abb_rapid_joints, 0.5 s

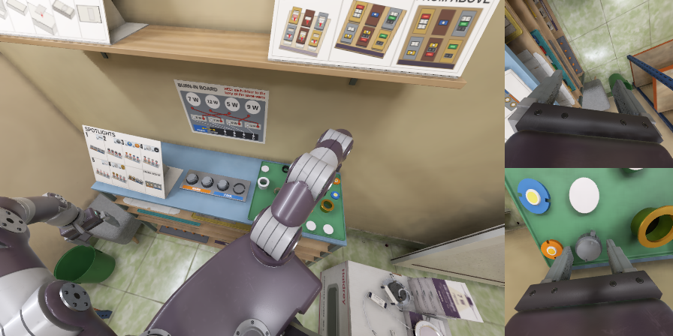R joints 81 56 32 47 0 45 -28, 142 -691 38, 0 0 -100, 80 60 0, 63. L joints 5 52 1 86 0 41 -5, 536 228 130, 0 0 -100, 0 100 0, 94. Torso joints 744. Base. Head -42 53. Camera -3 -53 812, 45 -41 -80, -67 -74 0
T_ROB_R: MoveAbsJ [80.9,55.7,31.8,47.3,0.2,45.4,-28.0], vmax, fine, tool0;
T_ROB_R: g_MoveTo 62.7;
T_ROB_L: MoveAbsJ [4.9,51.6,1.2,85.8,0.0,41.4,-4.9], vmax, fine, tool0;
T_ROB_L: g_MoveTo 94.0;
Set_torso [743.7];
Set_base [0.0,0.0,0.0];
Set_head [-42.3,52.8];

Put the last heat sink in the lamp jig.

T_ROB_R: MoveAbsJ [80.9,57.2,31.5,46.5,0.2,45.0,-28.0], vmax, fine, tool0;
T_ROB_R: g_MoveTo 40.7;
Set_base [0.1,0.0,0.0];
Set_head [-42.1,52.7];
